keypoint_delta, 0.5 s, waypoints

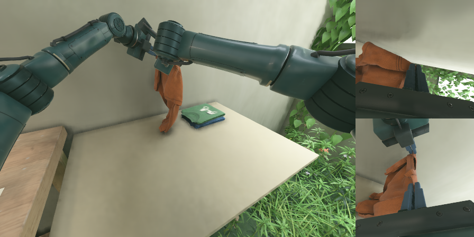R -28 57 523, -6 25 97, 47 -85 25, 3. L -99 48 665, 50 41 76, 42 -89 21, 3. Base. Head 12 30. Camera 400, 0 50 87, 100 0 0

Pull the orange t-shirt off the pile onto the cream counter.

R489457493507488503500494500 L487462492504487502510480505 B500500500 E500500
